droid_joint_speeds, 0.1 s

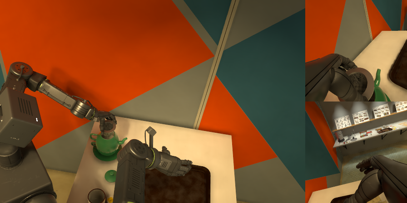R joints -19 129 43 127 -109 69 -23, 516 -225 1241, 69 40 -60, 43 -90 -10, 81, tips 13 -10 103, 18 89 104, 3 90 105, -11 90 102, -24 88 86. L joints 87 68 -109 121 32 -49 105, 516 241 912, 17 -34 -93, -94 -34 -4, 74, tips 12 7 104, 18 -80 106, 3 -80 105, -11 -75 102, -23 -76 91. Torso joints 724. Base. Camera 23 -654 2092, 46 56 -69, 83 -55 11

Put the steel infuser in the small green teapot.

[0.00, 0.00, 0.00, 0.00, 0.00, 0.00, 0.00, 0.00, 0.000, 0.000, 0.000, 0.000, 0.000, 0.000, 0.000, 0.000, 0.000, 0.000, 0.000, 0.000, 0.000, 0.000, 0.000, -0.25, -0.08, 0.00, -0.15, -0.29, 0.16, 0.20, 0.27, 0.000, 0.000, 0.000, 0.000, 0.000, 0.000, 0.000, 0.000, 0.000, 0.000, 0.000, 0.000, 0.000, 0.000, 0.000, 0.000, 0.000, 0.000, 0.00]
